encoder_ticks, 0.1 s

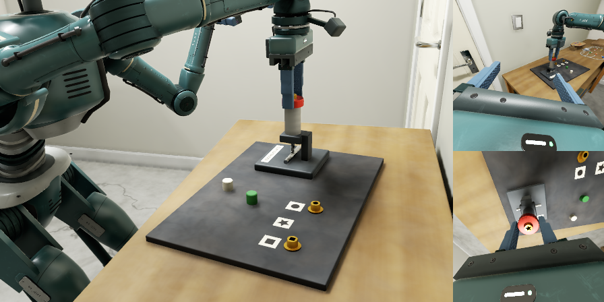R joints 109 12 -98 57 -73 96 62, 569 -77 146, 1 0 -100, -29 -96 0, 41. L joints 34 30 30 118 -91 89 -34, 452 294 269, 66 -75 -8, -73 -62 -26, 110. Torso joints 292. Base. Camera 591 -880 380, -17 91 -39, 98 16 -6
3287,2183,929,2696,1222,3140,2748,41,2433,2389,2384,3386,1018,3063,1662,110,292,0,0,2048

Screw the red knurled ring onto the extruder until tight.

3305,2179,891,2693,1256,3122,3033,37,2433,2389,2384,3386,1018,3062,1661,110,292,0,0,2048
